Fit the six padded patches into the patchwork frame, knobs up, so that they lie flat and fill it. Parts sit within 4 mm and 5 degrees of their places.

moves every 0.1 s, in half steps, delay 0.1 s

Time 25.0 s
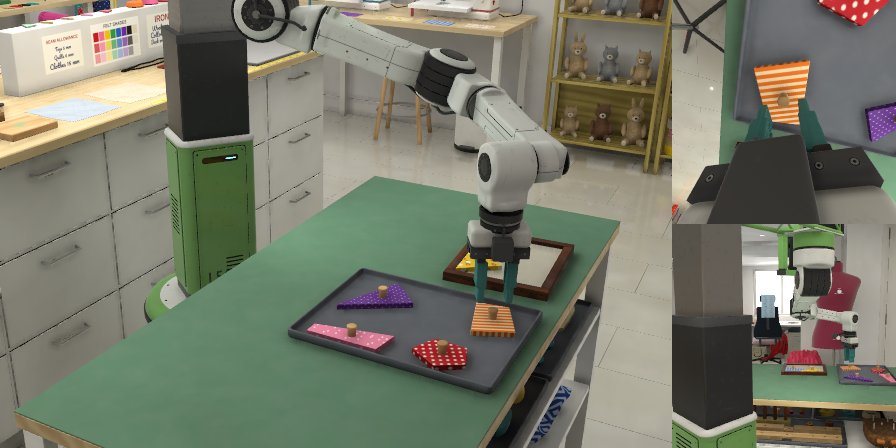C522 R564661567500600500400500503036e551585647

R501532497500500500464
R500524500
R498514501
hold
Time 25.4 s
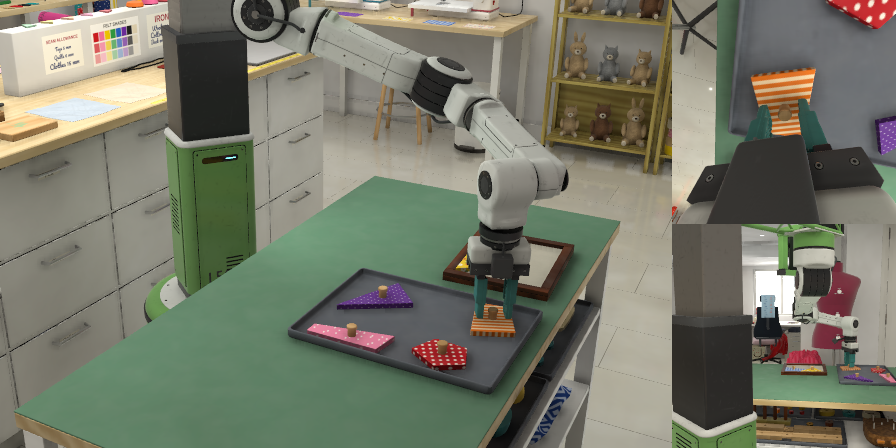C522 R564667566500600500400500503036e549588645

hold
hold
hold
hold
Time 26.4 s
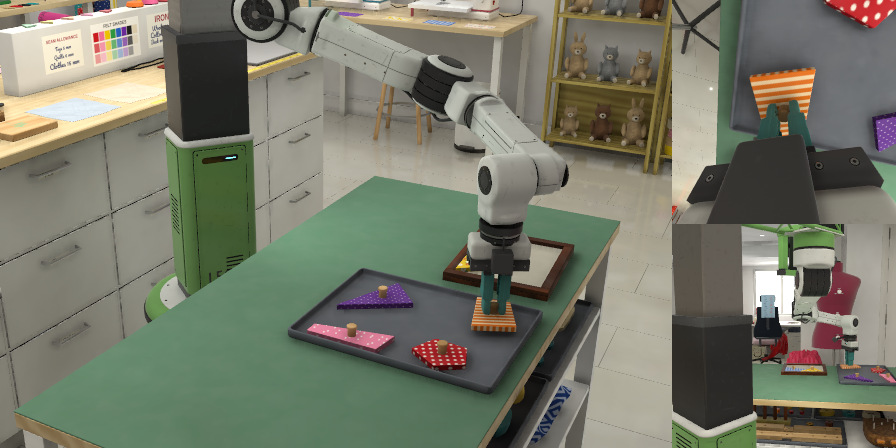C522 R564663567500600500400500503015e549587646

R533440564500468500500
R539462579501458502500
R544478588501454502500
R545490590500454500500e511496580
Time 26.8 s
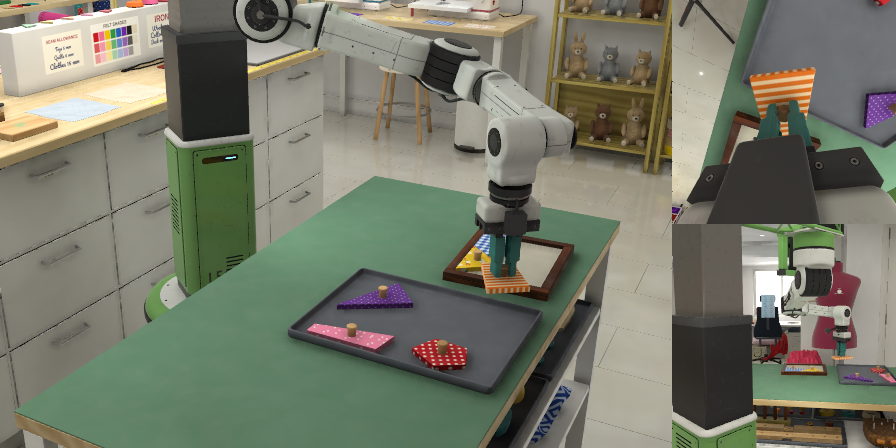C522 R570651579500600500402500481015e555581659

R546498591502454499500e507498579
R545500590502454499500e502500575
R545500590500454500500e498504574
R543498590500454500500e495502573
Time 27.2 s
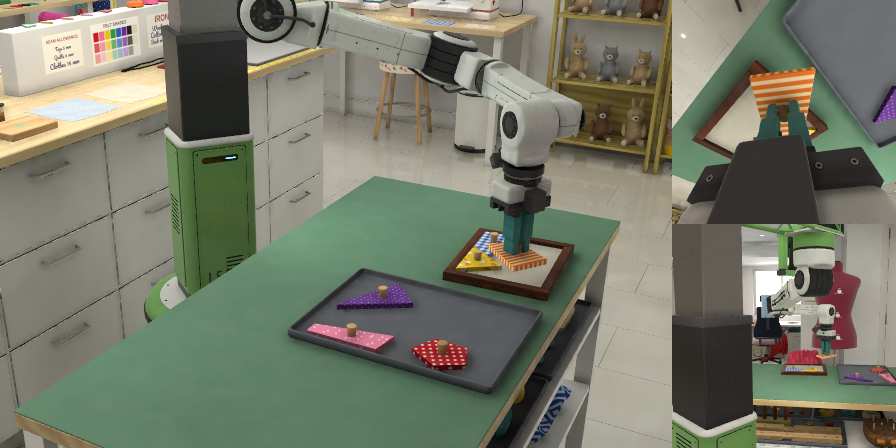C522 R579650598500600500414500450015e556581676

R546500591500452500500e492502570
R546502591500454500500e490500567
R545504590500454500500
R544508588500456500500
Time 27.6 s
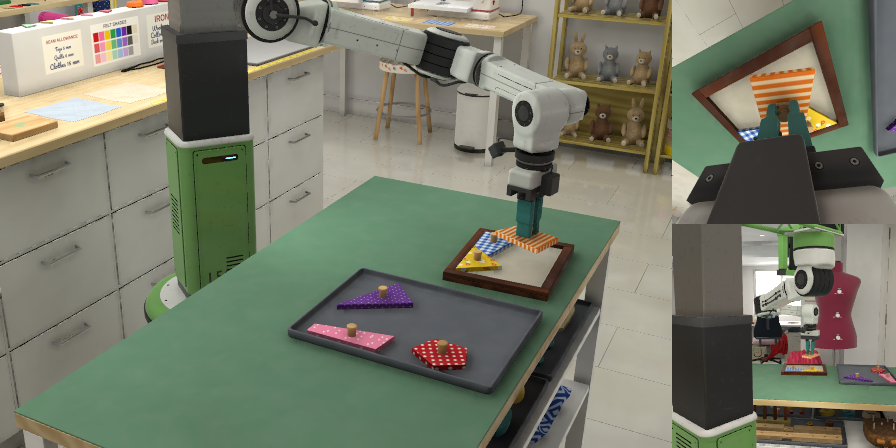C522 R589650617500600500436500423015e554582691

R539516579500464500500
R533524564500474500500
R521526541502486499500
R511524521502494499500
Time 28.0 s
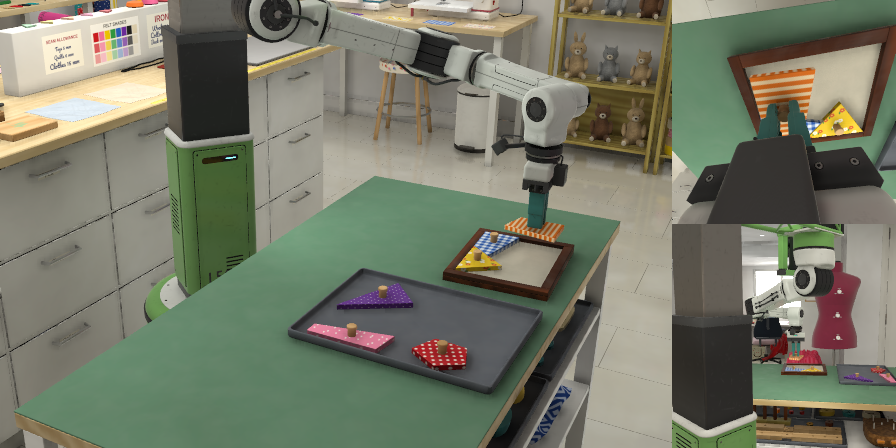C522 R597654633500600500458500409015e551584701

R503514507
hold
R500500500
hold
hold
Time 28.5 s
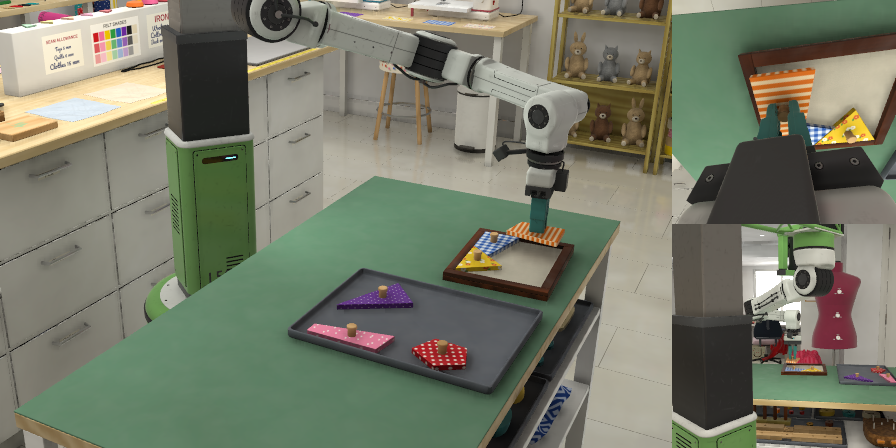C522 R599657636501600501460501408015e550586702

R497510497
R496520495
R498526496
R500526500
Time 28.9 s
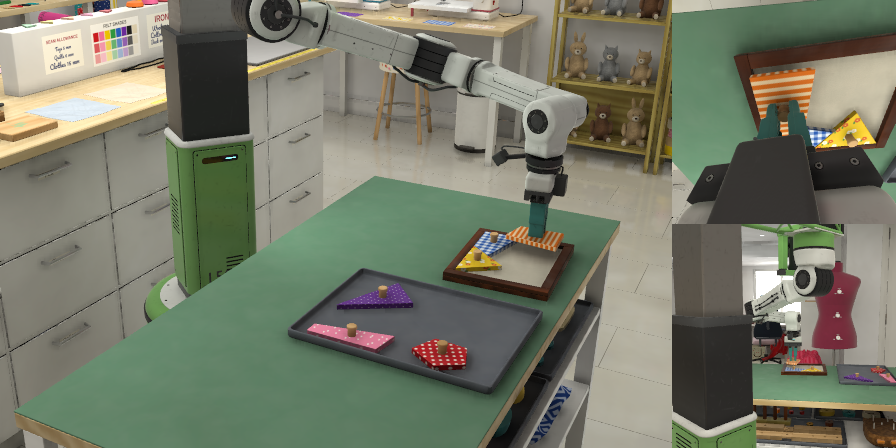C522 R598660635500600500460501408015e550587701

R500522500
R500518500
R502512504
R502508506
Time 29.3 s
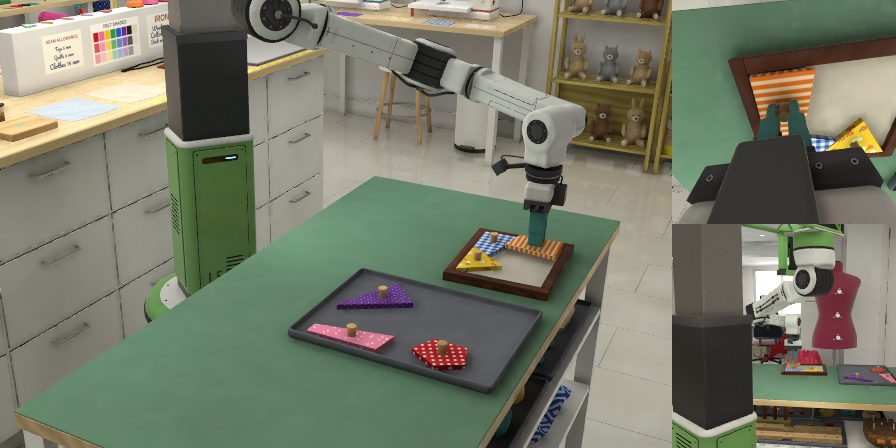C522 R598665636500600501460501408015e550589700

R502504506
R502504504498500501511e504496498
R501504502
hold
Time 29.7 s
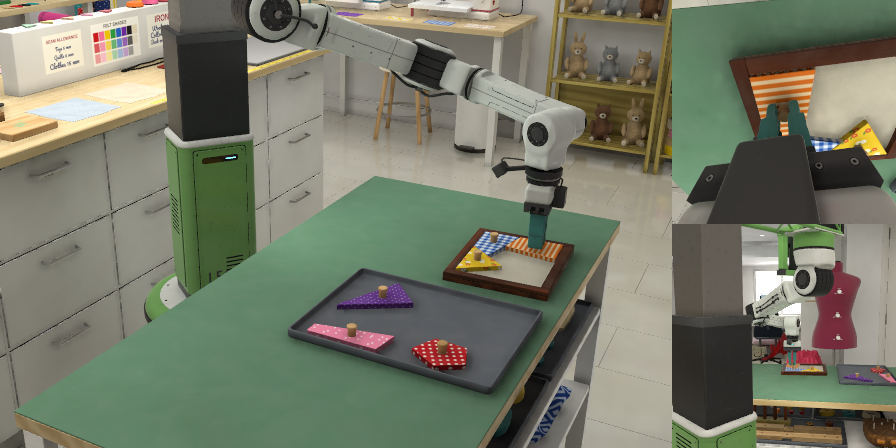C522 R599666636500600500460500408015e549590700

hold
hold
hold
hold
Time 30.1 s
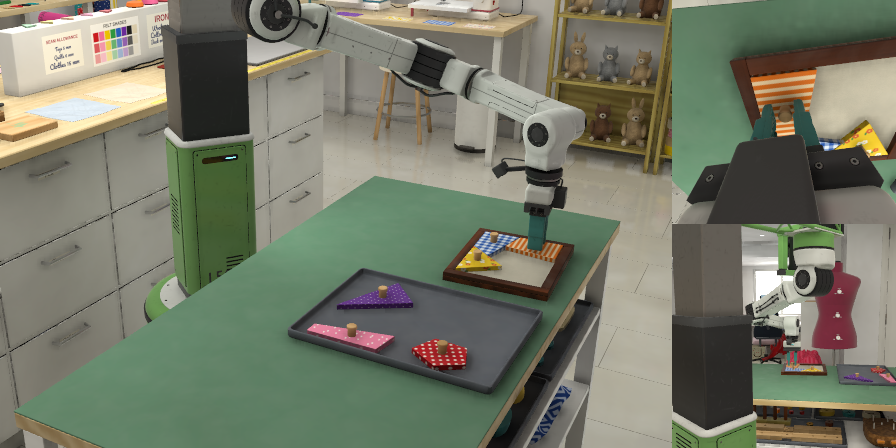C522 R599666636500600500460500408026e549590701

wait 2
R499478498500500500510
R496456495
R483440474500504500500
R468438448502510499500
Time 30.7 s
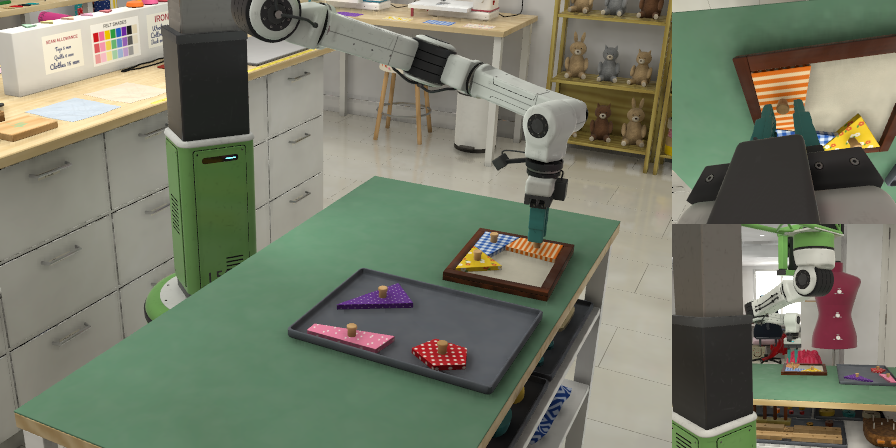C522 R598660636500600500460500408026e550588701

R454452424503518501500
R444472411501522502500e516484450
R439488404500524500500e515490442
R438496402500526500500
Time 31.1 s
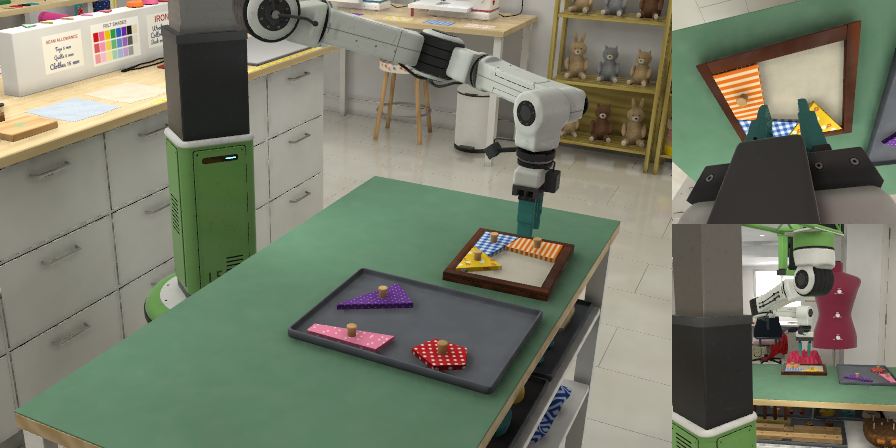C522 R588652619500600500448500414036e553583695

R438500402500528500500
R439498404498526501500
R439498404498526501500e504498420
R439500404500526500500
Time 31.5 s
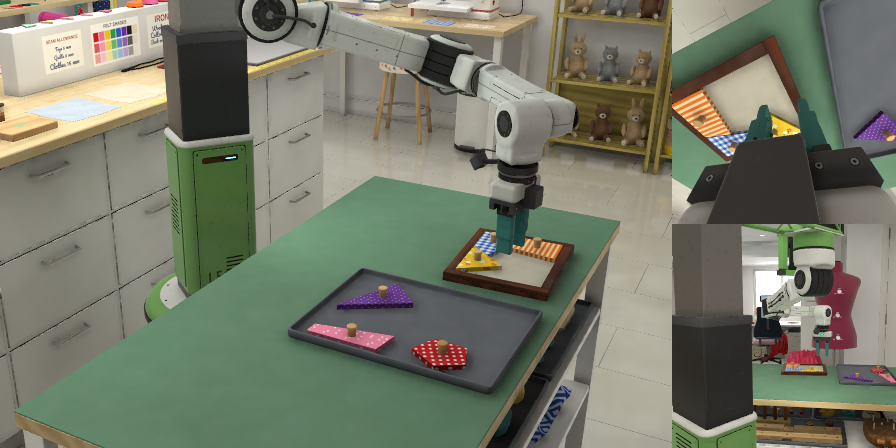C522 R576651599500600500433500426036e555584680

R438500402500526500500
R438500402500526500500
R439500404500526500500
R439500404500526500500e482490408
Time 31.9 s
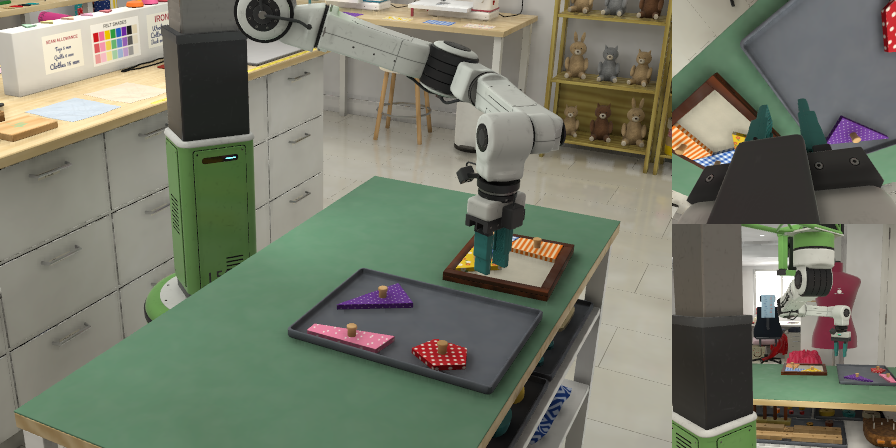C522 R563652578500600501420500440036e554584662

R439500404498526501500
R438500402498526501500
R439504404499526498500
R442508405499524498500
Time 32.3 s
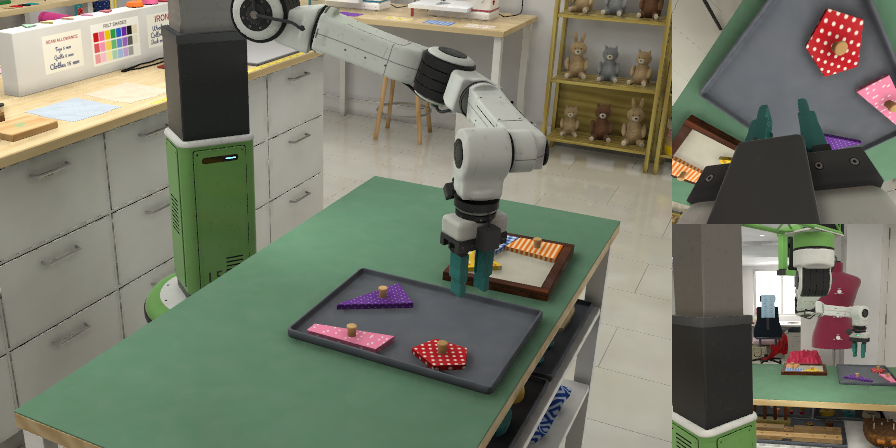C522 R550652558500600501410500456036e549583642

R449516417500520500500
R457522431498512501500
R472526457497506499500
R485526478
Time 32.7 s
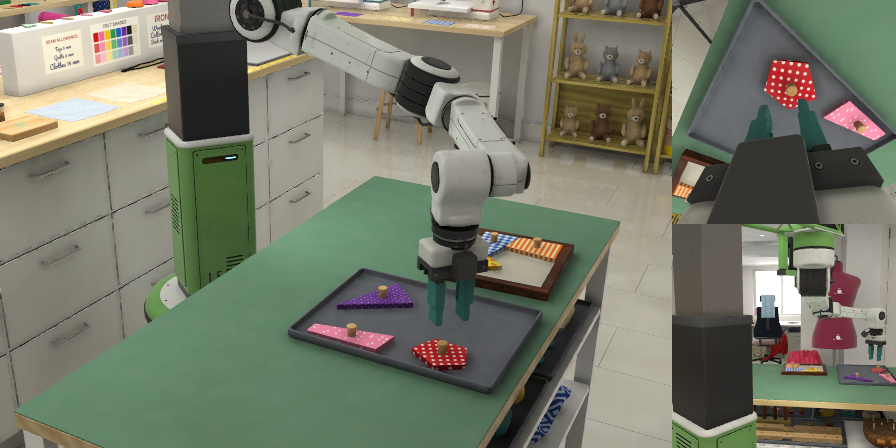C522 R540656541500600501405500468036e539583624

R497516493
R499504498500500500500
Re501492497
hold
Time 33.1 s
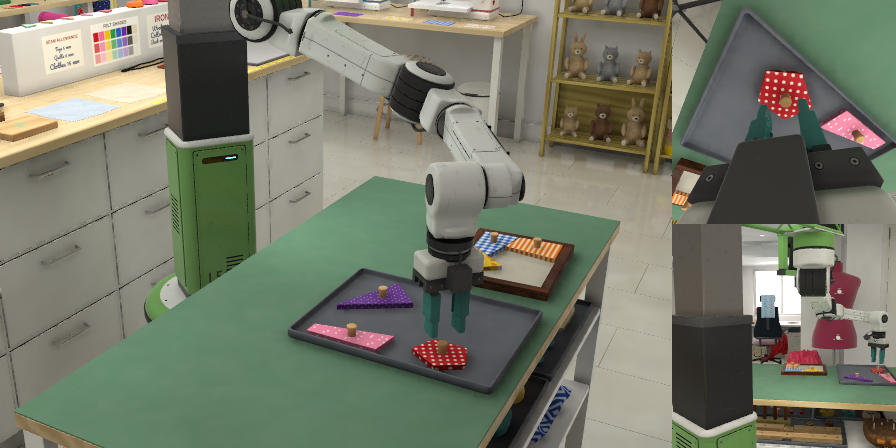C522 R539659540500600500405500468036e536585621

R500500500
hold
R500506500
R497520499
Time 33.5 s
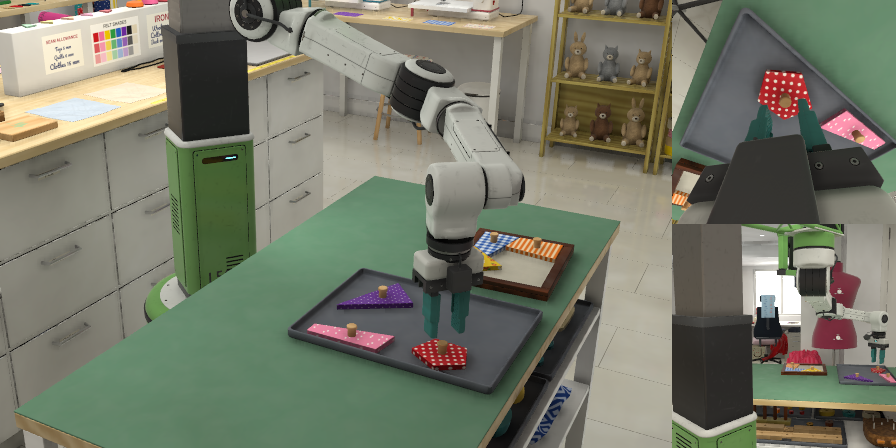C522 R539659540500600500405500468036e536584620

R497532499
R497536499
R500530500500500500464
R500518500
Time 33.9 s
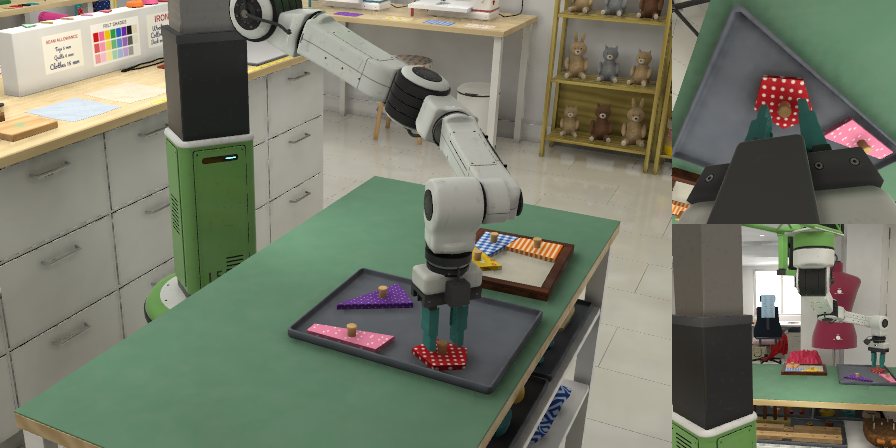C522 R539665539500600500405500468036e535587620

R500508500
hold
hold
hold
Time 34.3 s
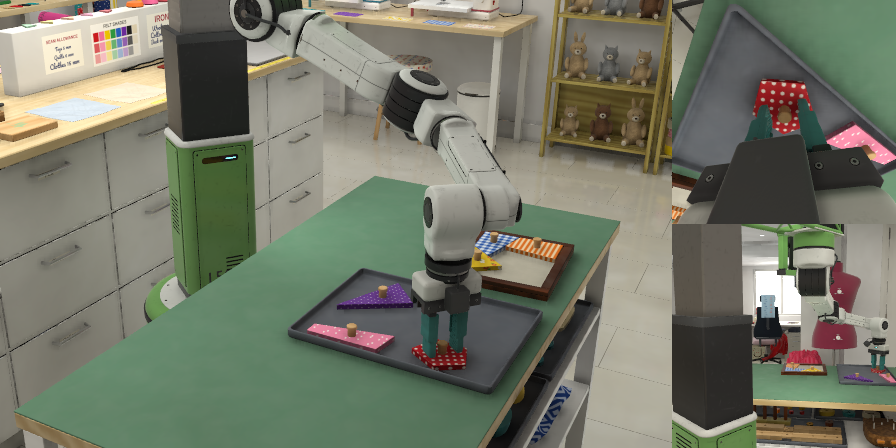C522 R539667539500600500405500468036e534588619

hold
hold
hold
hold
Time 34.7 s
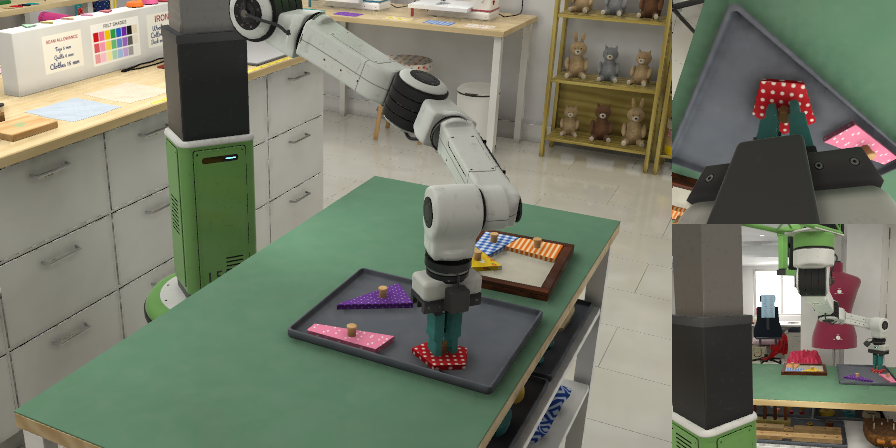C522 R539667539500600500405500468016e534588619

hold
R501480502
R502458506
R511436521500508500500
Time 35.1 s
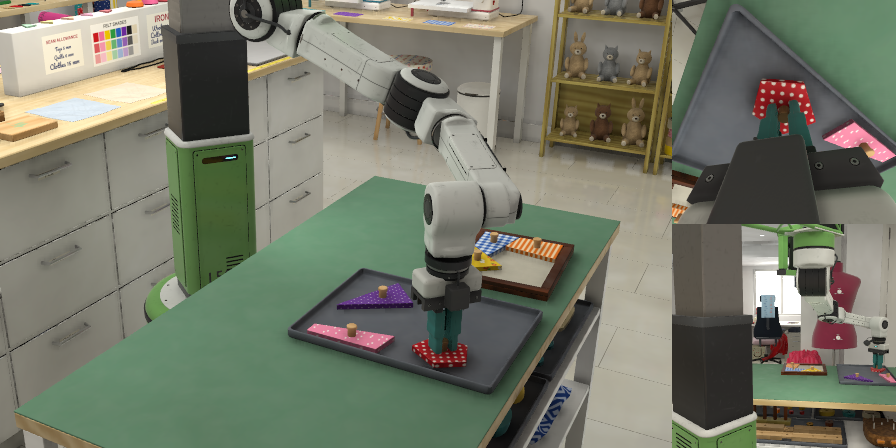C522 R539665539500600500405500468015e534588619

R521428541500516500500e548466549
R534440562500526500500e555468566
R542462576501534502500
R546482585501538502500
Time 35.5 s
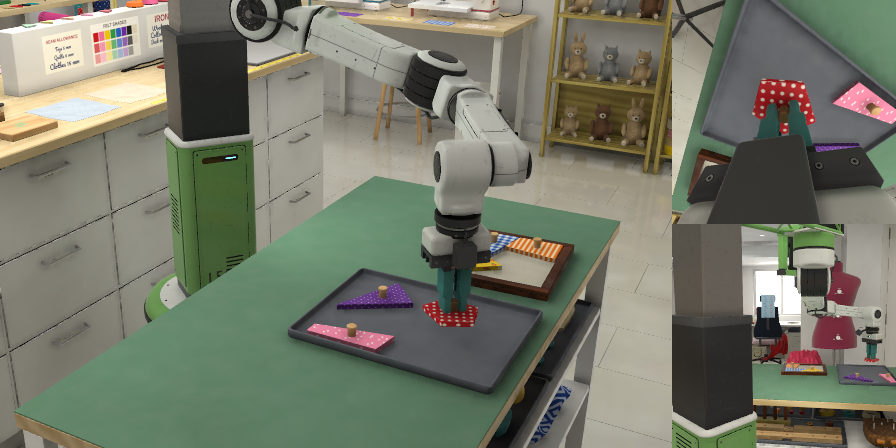C522 R544652549501600500402501482015e543582629

R546490587501538502500
R544496588502538499500
R546500587502538499500e529492581
R547500589502538499500e525490583
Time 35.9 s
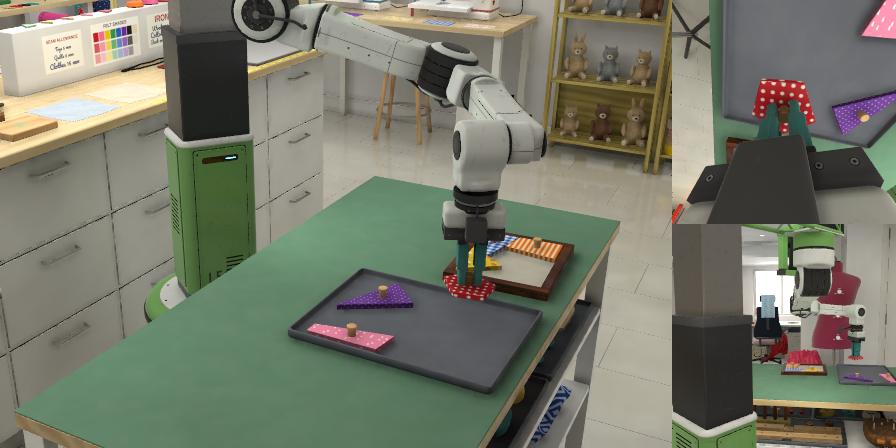C522 R554650567500600500400500510015e551581647

R547498589501538502500e520492585
R546498587501538502500e514494583
R548498586500538500500e511494580
R546500587500538500500e507496579
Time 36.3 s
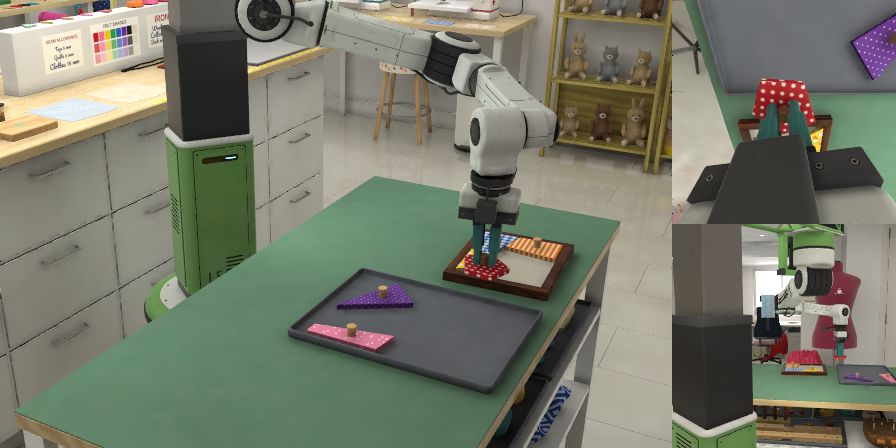C522 R564650586500600500407500537015e556580665

R546500587500538500500e503492581
R546500587500538500500e500492574
R546502587502538499500e496494571
R546504585502538499500e494492569
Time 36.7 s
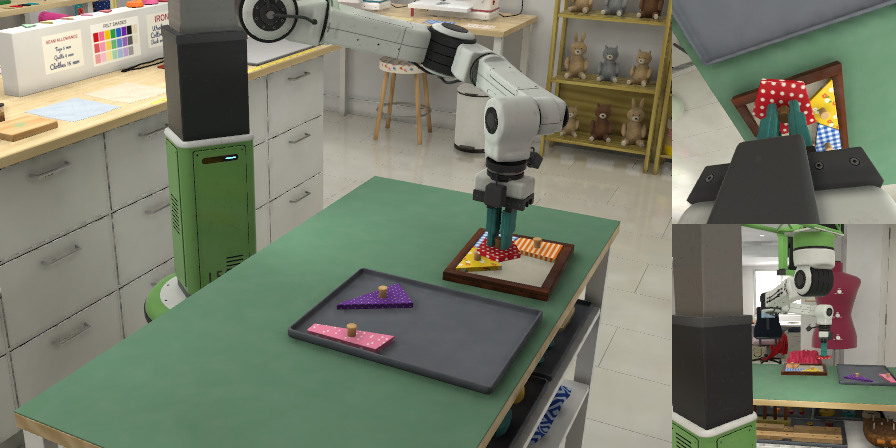C522 R573650604500600500421500561015e556578682

R545508583500538500500e492494564
R540516577500530500500e489500557
R534524566500520500500e488506546
R522526543500510500500
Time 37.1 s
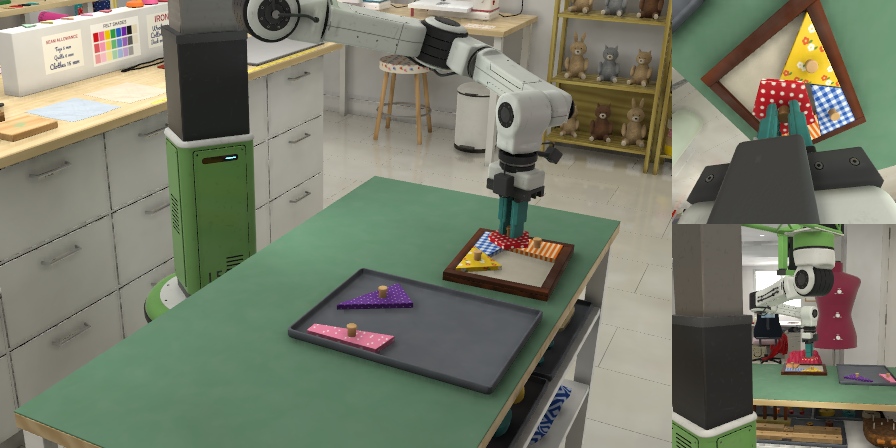C522 R582653621500600500437500578015e555578696

R514524523500504500500
R505514507
R501506502
hold
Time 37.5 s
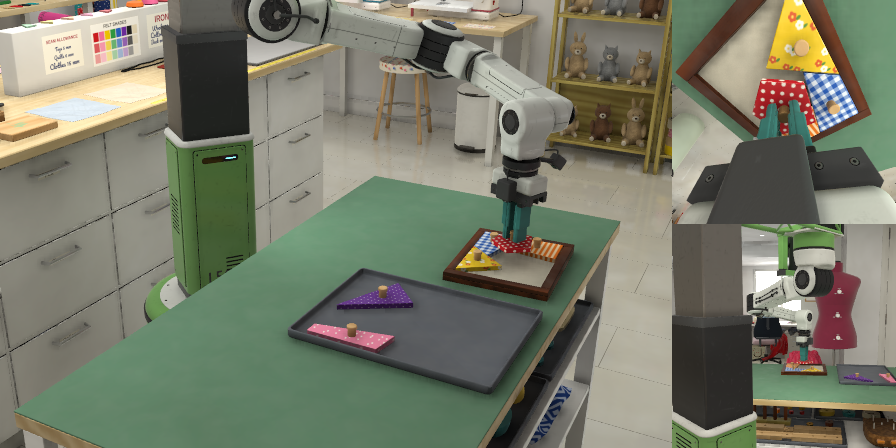C522 R585657625500600500440500580015e553580699

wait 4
R499498498
hold
hold
hold
R499508498
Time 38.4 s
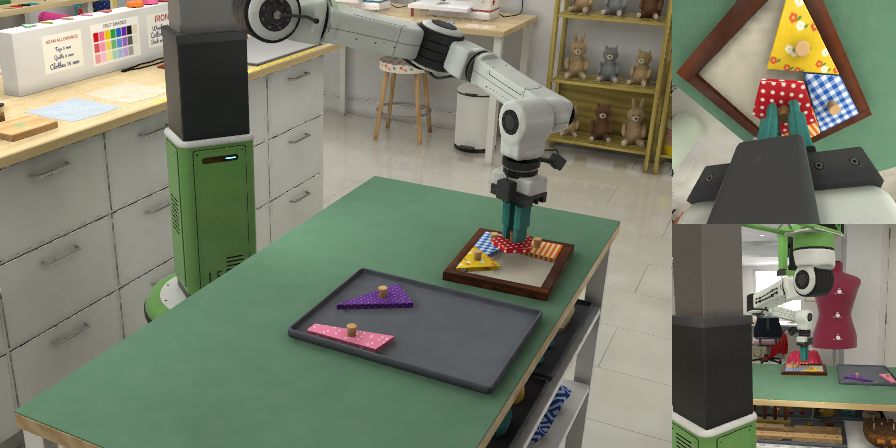C522 R585657625500600500440500580015e553580699

R498520496
R497526497
R500524500
R500522500
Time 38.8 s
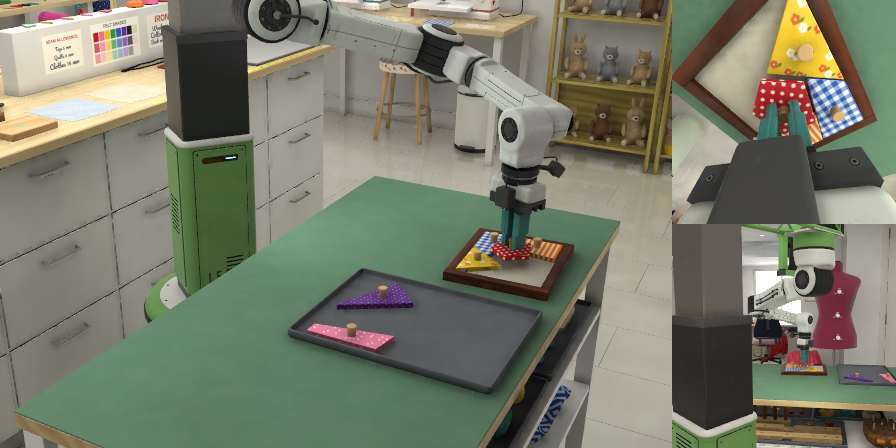C522 R584661624500600500440500580015e553582698

R498518501
R497512503
R496506506
R495506504
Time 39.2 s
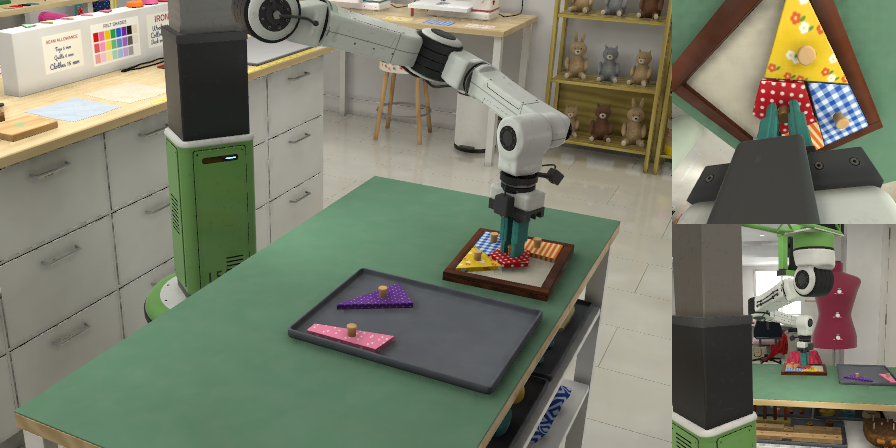C522 R584665625500600500440500580015e552584698

R497506503500502500511
hold
R500500500
hold
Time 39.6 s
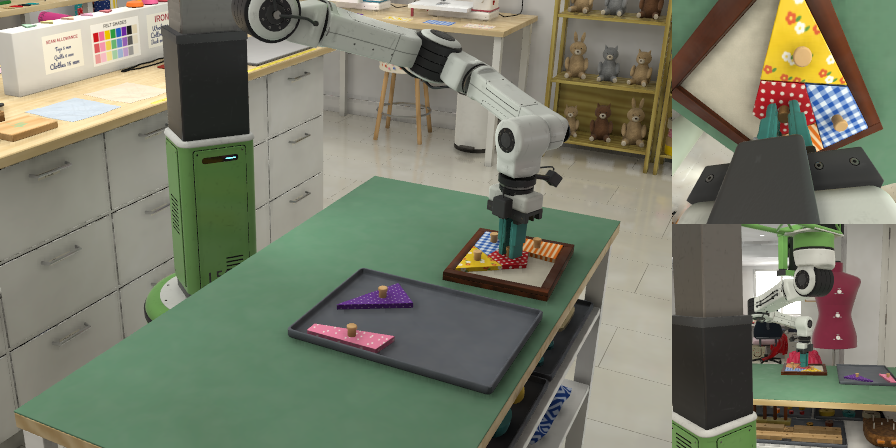C522 R584666625500600500440500580019e552585698

hold
hold
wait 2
R500480500500500500510
R495460498
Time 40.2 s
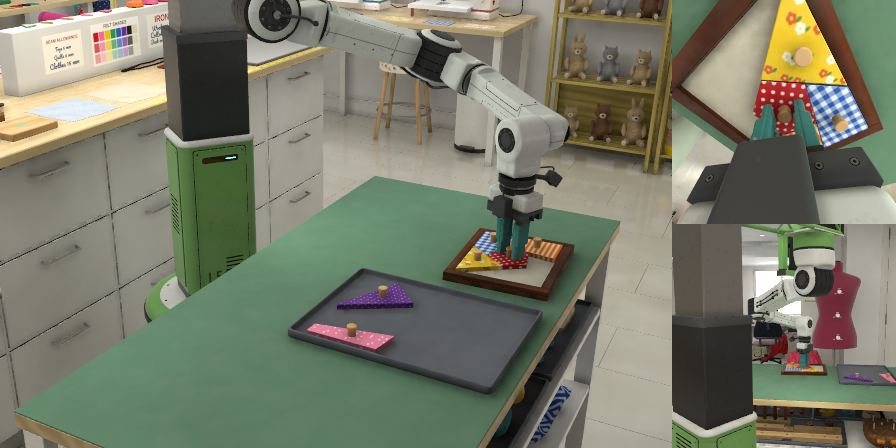C522 R583665625500600500441500580026e552585698

R474442485
R449436471500502500500e511462495
R426450457500504500500
R412470449500506500500
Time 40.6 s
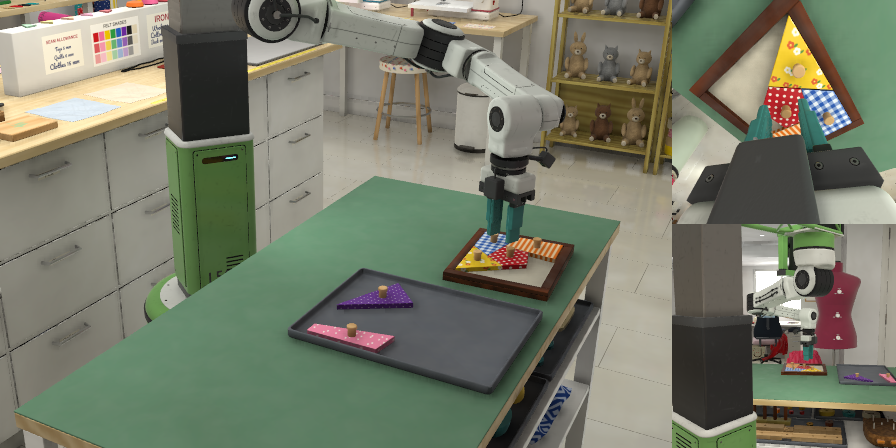C522 R577654621501600500441500581036e553579699

R405488442501506502500
R403496442501506502500e508506451
R403500442500506500500e508506445
R403500442500508500500e507506439
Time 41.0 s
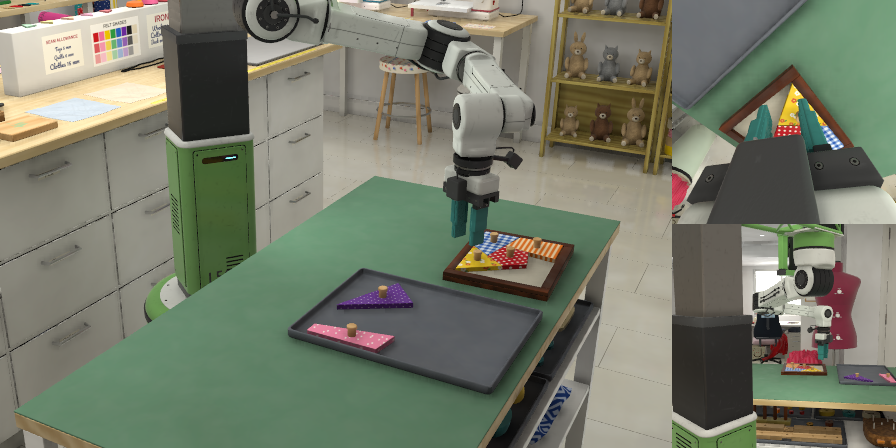C522 R557651609500600500445500583036e555579692

R403500442
R403502442501506502500
R403504442500508500500
R406508444500508500500
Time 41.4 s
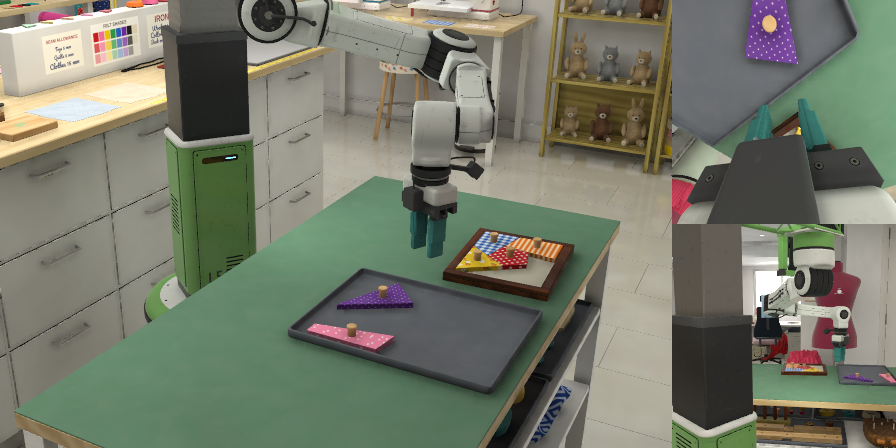C522 R537652597500600500449500586036e556581678

R418516452e490516428
R432524461
R458528476500502500500
R478526488
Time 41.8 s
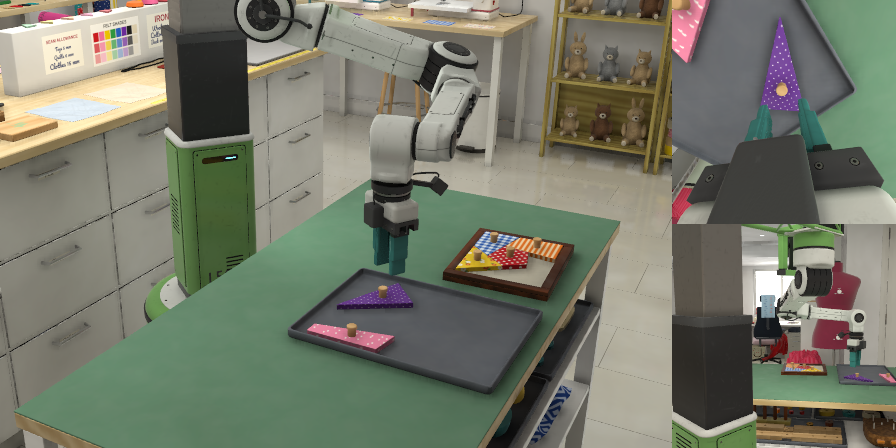C522 R521656587500600501451500587036e554585663

R492514497
hold
hold
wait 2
R503514501
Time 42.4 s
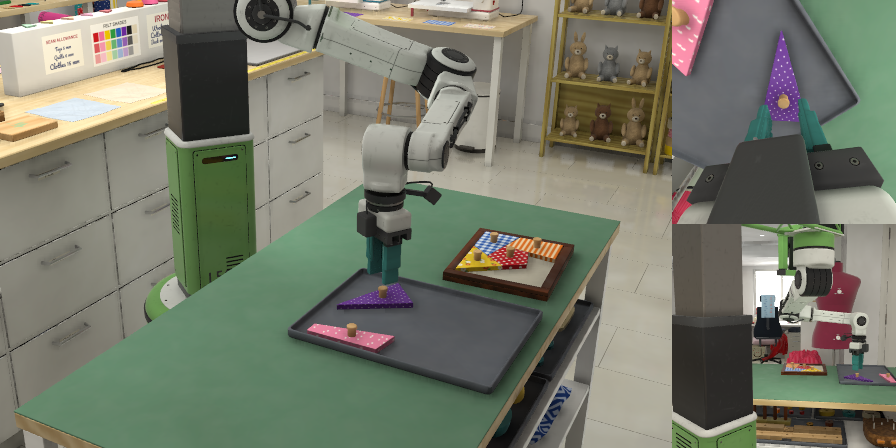C522 R519658586500600500452500588036e553587660

R503530501
R503536501
R500532500498500501464
R500524500
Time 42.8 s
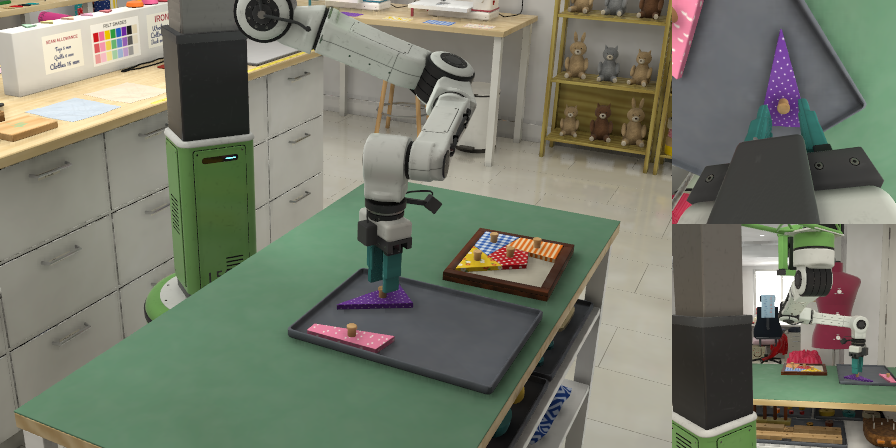C522 R519663586500600501452500588036e552590660

R498514501500500500500
R500506500
hold
hold
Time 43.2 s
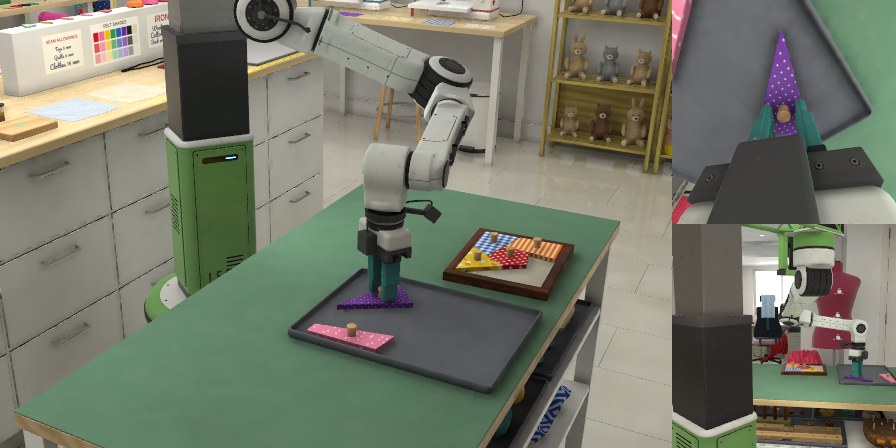C522 R519667586500600500452500588025e551592661

hold
hold
hold
hold
R500480500
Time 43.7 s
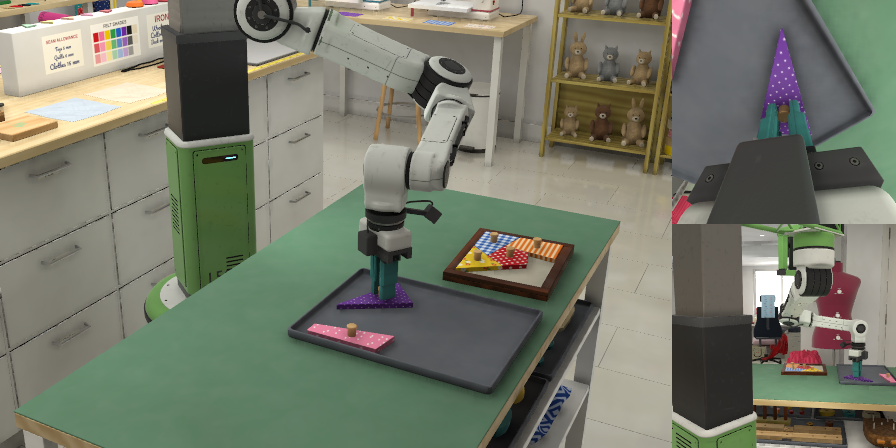C522 R519667586500600500452500588015e551592661

R503458501
R523436508500506500500e519456514
R546428518500514500500
R572438529500520500500
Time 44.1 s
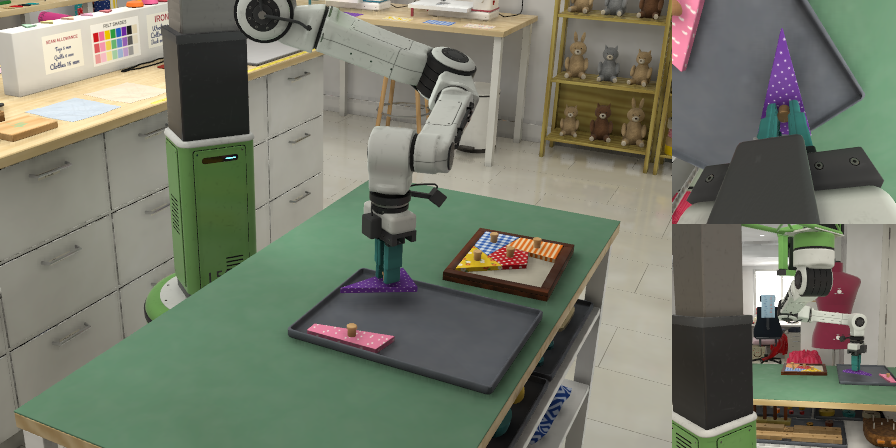C522 R523657587500600500454500589015e553587662

R590460535500524500500
R602480538500526500500
R607492539500528500500
R607500539500528500500e503480550
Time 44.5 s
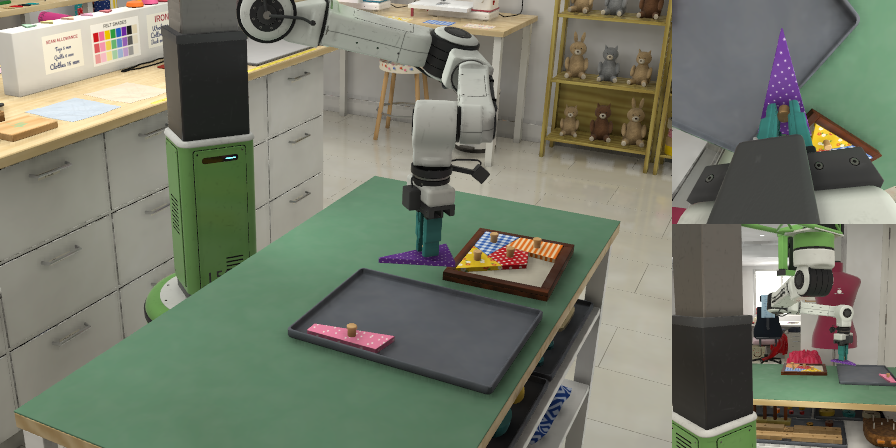C522 R542650595500600500471500596015e557579674

R605502539502528499500e502480542
R605504541502528499500e501484539
R602508538500526500500e499496529
R592516534499522498500e498502520
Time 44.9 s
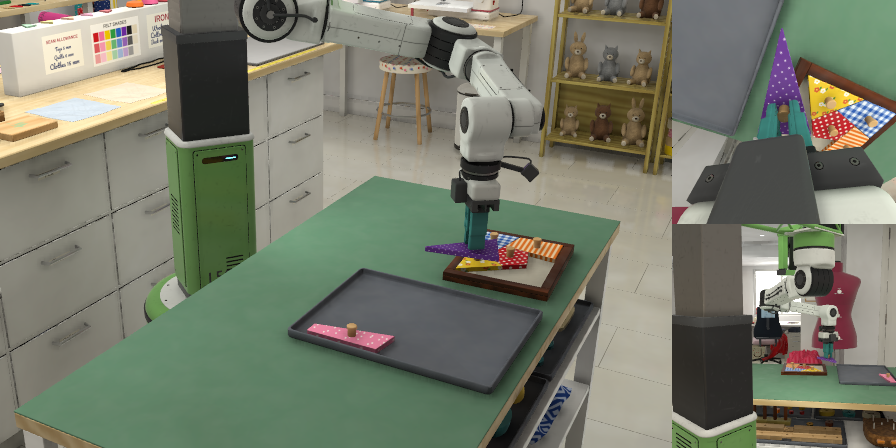C522 R564651603500600501491499600015e557575683

R573524526499516498500e497508510
R546528518499510498500
R521524509
R508514503
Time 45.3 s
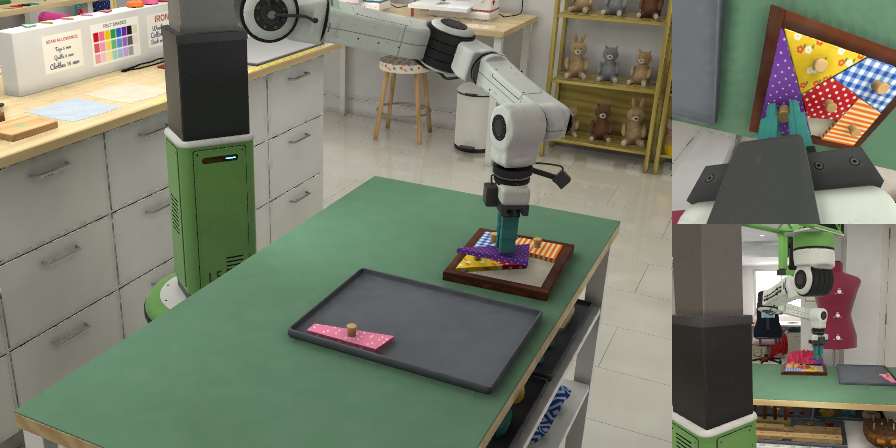C522 R577656608500600500501500600015e556577686

hold
hold
hold
R499510498
R499522498
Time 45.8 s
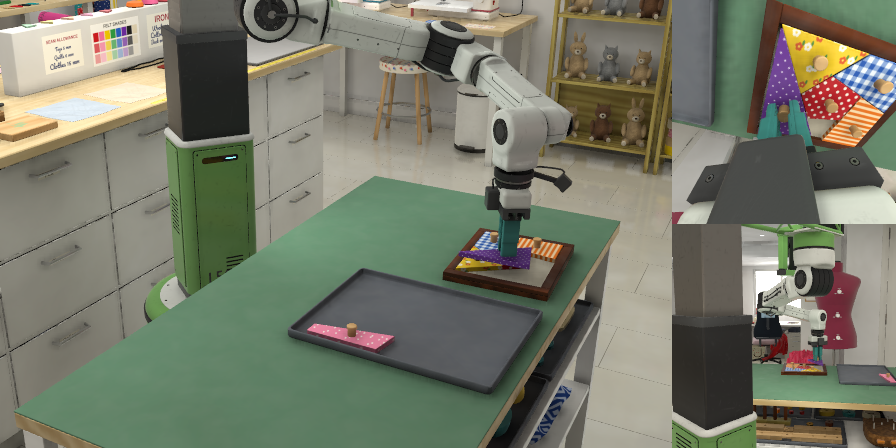C522 R578657608501600500501500600015e556578686

R499528498
R499526498
R499522498
R498518501
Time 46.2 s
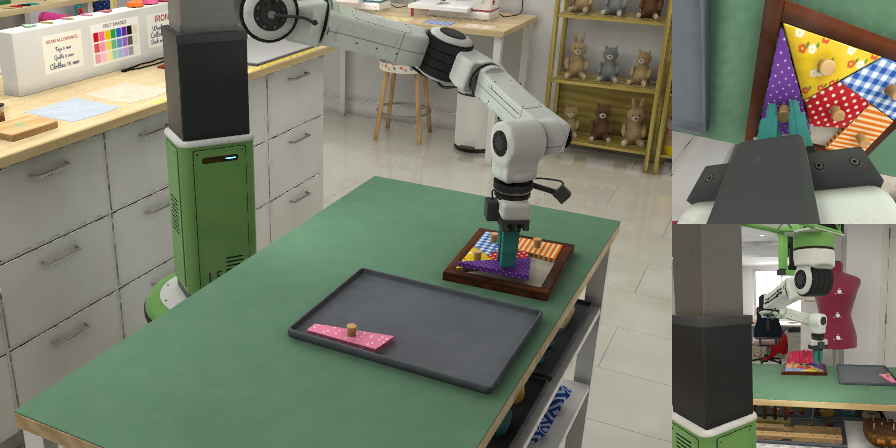C522 R578663608500600500501500600015e555581684

R494512502
R493508503
R493504503
R497504503501500502511
